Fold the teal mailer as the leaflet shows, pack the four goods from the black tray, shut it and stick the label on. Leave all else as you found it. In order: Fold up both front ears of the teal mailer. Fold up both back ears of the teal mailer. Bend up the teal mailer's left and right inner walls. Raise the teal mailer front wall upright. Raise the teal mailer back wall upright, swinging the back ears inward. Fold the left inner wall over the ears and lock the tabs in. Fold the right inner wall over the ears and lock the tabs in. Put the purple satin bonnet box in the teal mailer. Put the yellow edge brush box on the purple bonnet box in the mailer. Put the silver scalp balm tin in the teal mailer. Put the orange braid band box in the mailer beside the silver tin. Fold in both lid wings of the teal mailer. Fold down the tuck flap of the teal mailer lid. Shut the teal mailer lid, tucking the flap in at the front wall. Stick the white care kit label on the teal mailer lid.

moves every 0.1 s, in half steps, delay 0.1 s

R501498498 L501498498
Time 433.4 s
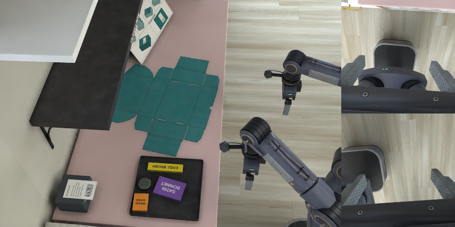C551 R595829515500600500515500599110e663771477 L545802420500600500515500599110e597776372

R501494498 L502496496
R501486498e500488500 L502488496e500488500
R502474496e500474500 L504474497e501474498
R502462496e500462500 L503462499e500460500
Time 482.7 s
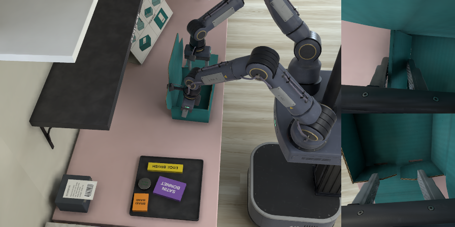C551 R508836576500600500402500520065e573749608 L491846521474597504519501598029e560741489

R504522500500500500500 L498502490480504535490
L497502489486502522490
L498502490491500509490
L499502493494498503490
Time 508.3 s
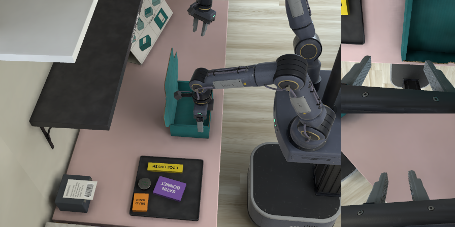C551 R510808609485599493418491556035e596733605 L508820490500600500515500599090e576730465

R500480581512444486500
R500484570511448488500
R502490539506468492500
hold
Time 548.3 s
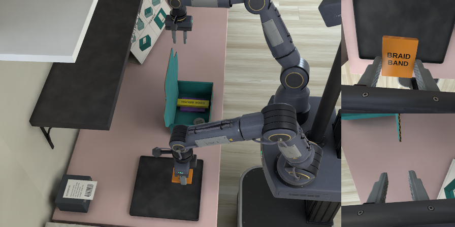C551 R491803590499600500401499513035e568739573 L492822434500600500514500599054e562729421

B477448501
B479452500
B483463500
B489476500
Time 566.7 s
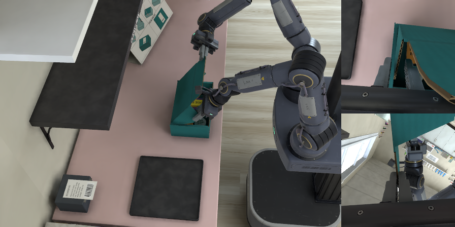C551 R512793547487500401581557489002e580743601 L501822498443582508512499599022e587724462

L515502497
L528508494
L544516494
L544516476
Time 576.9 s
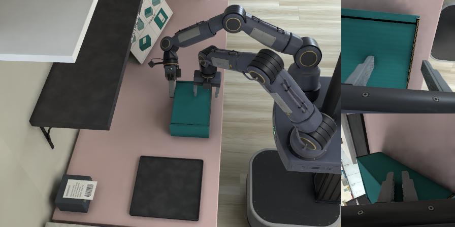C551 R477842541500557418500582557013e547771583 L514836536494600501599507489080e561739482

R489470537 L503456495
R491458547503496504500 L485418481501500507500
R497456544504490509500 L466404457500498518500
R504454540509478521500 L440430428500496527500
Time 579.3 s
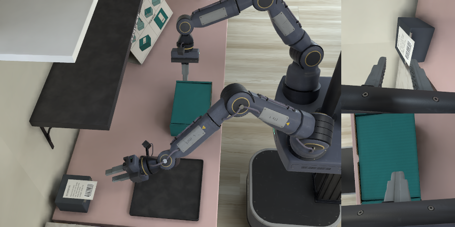C551 R493813540496591458401500511000e571738574 L420823431405529492529596498040e538762467

L465562489501498519500
R504498502499500502500 L486534502
L498514504500498504500
hold
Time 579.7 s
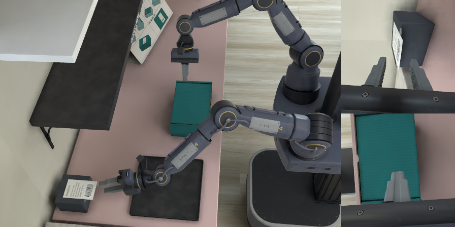C551 R493813540495591458401500511000e571738574 L413833427402518491518598498040e529782467

hold
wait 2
L501496503
hold
hold
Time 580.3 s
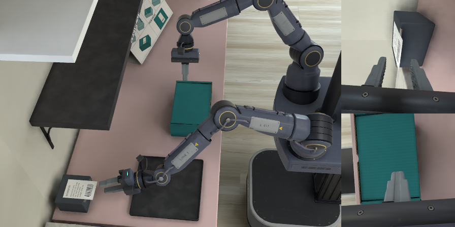C551 R493813540495591458401500511000e572738574 L413833428402517491518598498040e529783468

L502498501
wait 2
L471504499
L441508496
L439510495
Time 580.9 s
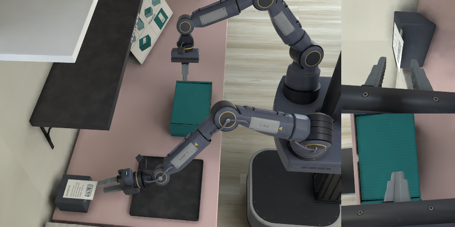C551 R493813540495591458401500511000e572738574 L411833428402517491517598498040e528785467

L459504497
L480500499
hold
hold
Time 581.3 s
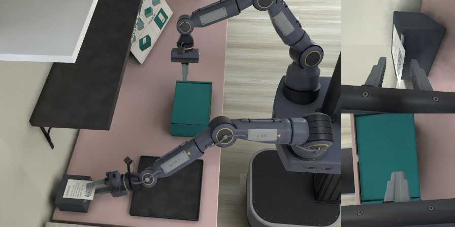C551 R493813540495591458401500511000e572738574 L401835427402517491518598498040e526796459

L504496502500500500460
hold
hold
hold
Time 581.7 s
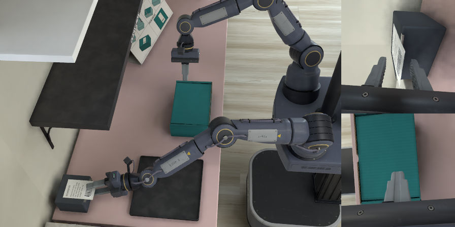C551 R493813540495591458401500511000e572738574 L401835427402518491518598498040e526796459

hold
hold
hold
hold
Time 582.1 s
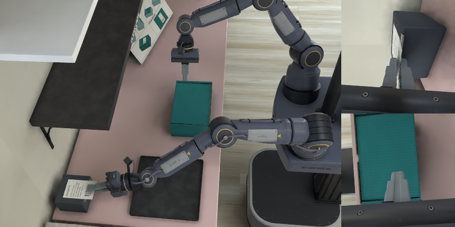C551 R493813540495591458401500511000e572738574 L401835427402517491518598498000e526795459

hold
hold
hold
Le500498487
Le500494478
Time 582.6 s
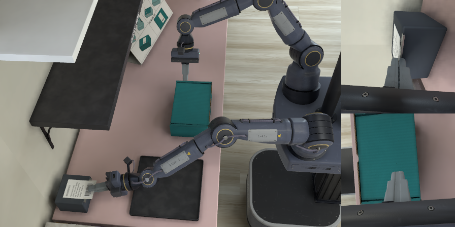C551 R493813540495591458401500511000e572738574 L401835427402517491517598498000e526796459

Le502492474
Le500496475
L503488499
L502468501
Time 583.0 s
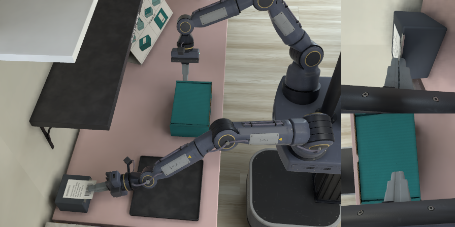C551 R493813540495591458401500511000e572738574 L401835427402517491517598498000e527794455

L510432507
L525400517
L549402539
L577438560500502500500
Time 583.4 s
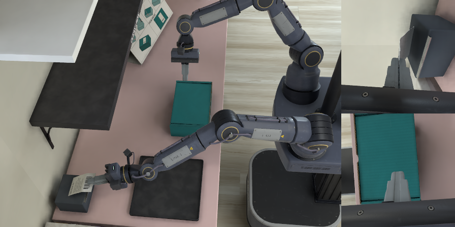C551 R493813540495591458401500511000e572738574 L404820429402517491517598498000e529782456

L596472575
L608488579
L611496581
L611498581500498500500
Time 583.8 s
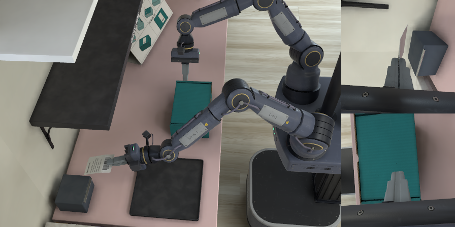C551 R493813540495591458401500511000e572738574 L423815444402517492518598498000e539761472

L609500582
L608500583
L609498582
L609498582
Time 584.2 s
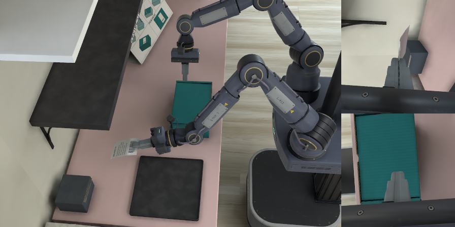C551 R493813540495591458401500511000e571738574 L445815462402518491518598498000e552750488

L609498584e579474569
L609498582e583480566
L610498583e591486568
L609500582e597494569
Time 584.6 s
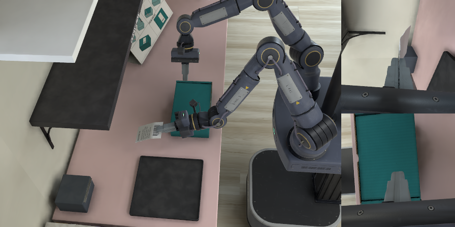C551 R493813540495591458401500511000e571738574 L468815479402518491518598499000e569744502

L607498581e606500565
L607498581e617506561
L602500585e626516557
L599502592e634528554
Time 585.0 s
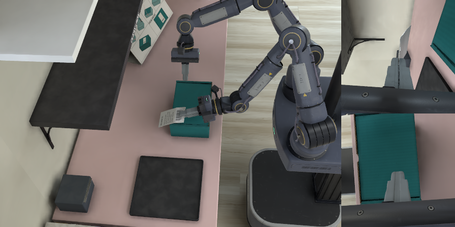C551 R493813540495591458401500511000e571738574 L490814496402518491518598498000e591743516

L582506602499498502500e631544552
R501498498 L560510615e612560549
L538516617e577554538
L522514593e536532521
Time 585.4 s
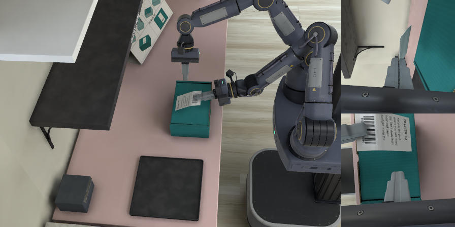C551 R493813540495591458401500511000e571739574 L505816519402517490517599498000e617751527

L511510560501500498500e512514511
L505504525e503506504
hold
hold
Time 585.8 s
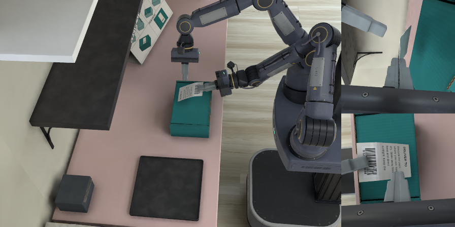C551 R493813540495591458401500511000e571738574 L506818530402518490518598498000e622756530

hold
hold
hold
L501498494
hold
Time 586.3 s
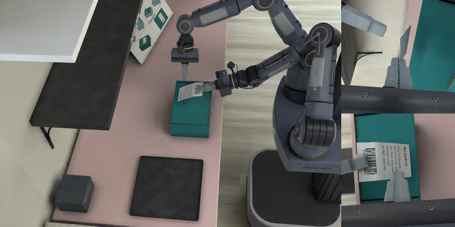C551 R493813540495591458401500511000e571739574 L506818530402518490518598498000e622756530

hold
hold
L500516496
R500504496 L501534494
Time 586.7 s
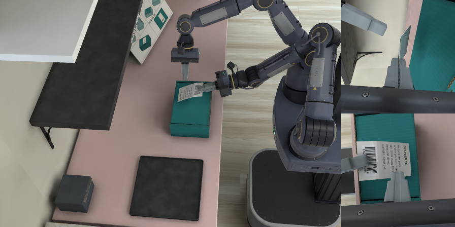C551 R493813540495591458401500511000e571739574 L506818529402518490518598498000e622756530

R493526487 L504546493500498500500
R485550476 L509544496
R485564465 L513540498
R489562460 L513532498
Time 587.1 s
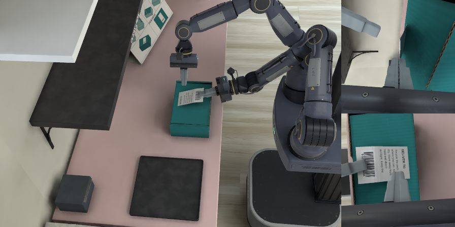C551 R491820537495591458401500511000e568741573 L507827529402518490518598498000e620761534

R494552461 L508518497
R497540467 L504506497500498500500
R499524479
hold
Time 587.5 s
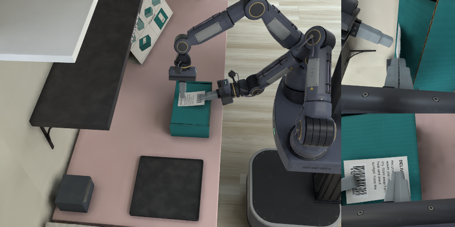C551 R490831530495591458401500511000e563745569 L508831529402517489518598498000e620765536

R501498498
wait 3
R501498498
R499498497
hold
hold
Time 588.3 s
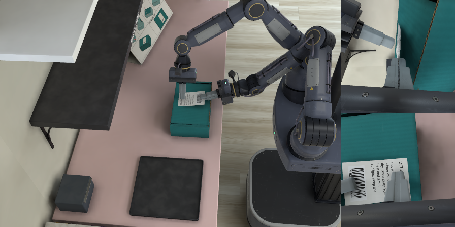C551 R489831530495591458401500511000e562745569 L508831529402518489518598498000e620764536

hold
R503514499
R503526499
R503522499 Le487490495
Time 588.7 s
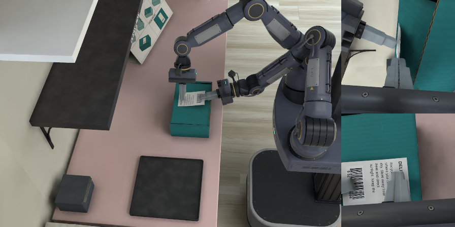C551 R489833530495591458401500511000e562746569 L508831529402518489518598498000e620764536

Le472476490
L501498498500500500513e464470486
L501494498e475474487
L504490497e494484490
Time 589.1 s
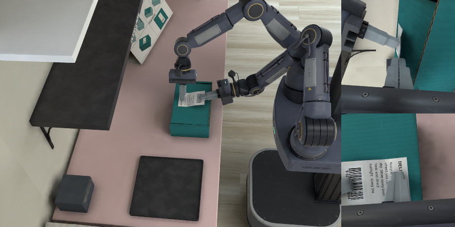C551 R489833530495590458401499511000e562746569 L508831529402518489518598498000e616760534

L521488499e516488490
L539486498500502500500e532484485
L538474470501510503500e533472476
L525462432501520503500e512456464
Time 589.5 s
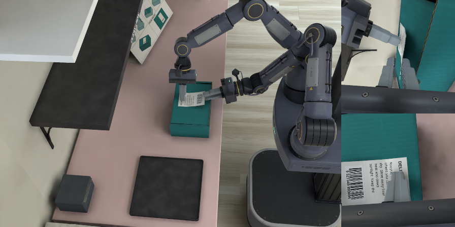C551 R489833530495590457401499511000e561746569 L513828529402518490518598498013e618757531

R506500497 L507462404500524500500e469442456
R513486496 L494470395500526500517e424436451
R535484493 L488472394500526500500e390440443
R556492493 L490474393500528500500
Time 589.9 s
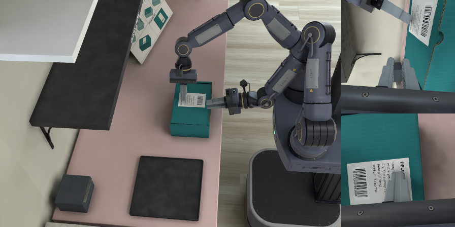C551 R491832529495591458401500511000e562745569 L514821509402517507516598495015e613746523

R551510493 L493476410500528500500
R528524494 L495484432500528500500
R508520497 L497490462500520500500
hold
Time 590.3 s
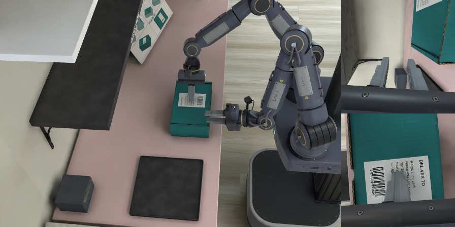C551 R499834528494590458401499511000e567741571 L512817492405517525516598492030e589737508

R504512500 L502500501
hold
hold
hold
R508498497
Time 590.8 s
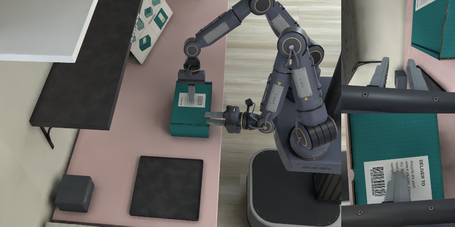C551 R499834528494590458401499511000e567741571 L512817491405517527516598492030e586737505

R515486497
R537482494e527478496
R556490493
R548510494
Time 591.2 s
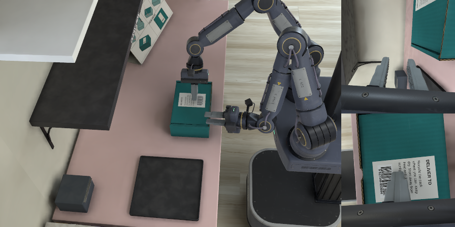C551 R504832528495591458401500511000e570739571 L512817492405517527516598492030e586737505

R527526496
R508524497
R503512499
hold
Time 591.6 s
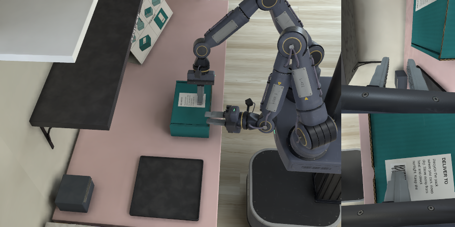C551 R508834527494590458401499511000e573737572 L512817492405517527515598492030e586737505

hold
hold
L501498498
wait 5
L502500501
hold
hold
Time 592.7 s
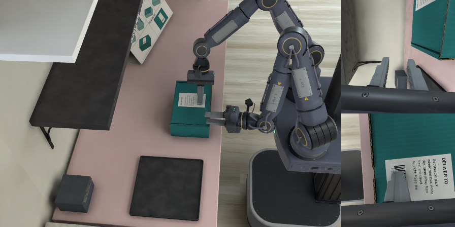C551 R508834527494590458401499511000e573737572 L512817492405517527515598492030e586737505

hold
R503488499 L503498499
R503460504501500498530
R503428524
R507414551
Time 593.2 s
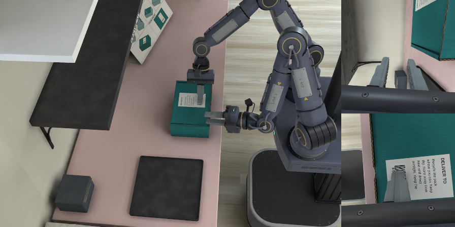C551 R508831528495591458401500511000e575736572 L512817492405517527516598492030e586737505

R508422579
R508438597
R508448606
R508452606
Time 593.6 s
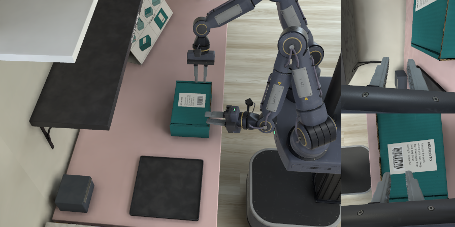C551 R509816542495591458401500511030e583732579 L512817492405517527515598492030e586737505

R507462585e518496518
R507472565
R504484531
hold
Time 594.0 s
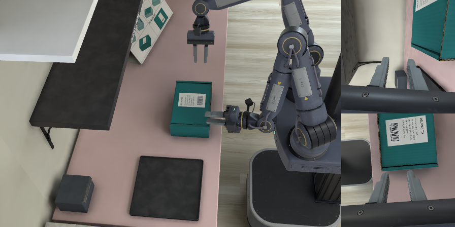C551 R510807561495590458401500511030e588731584 L512817492405517527515598492030e586737505

hold
hold
hold
R503500499
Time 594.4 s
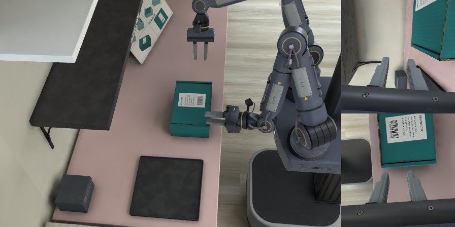C551 R510807562495591458401500511030e588731584 L512817492405517527515598492030e586737505

hold
hold
hold
hold
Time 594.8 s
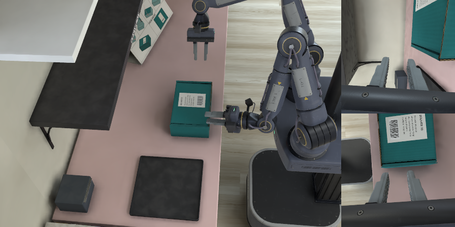C551 R510807562495591458401500511030e588731584 L512817492405517527515598492030e586737505

hold
hold
hold
hold
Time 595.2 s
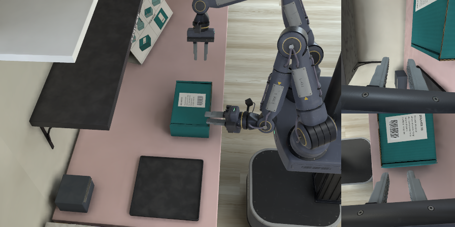C551 R510807562495591458401500511030e588731584 L512817492405517527515598492030e586737505

done
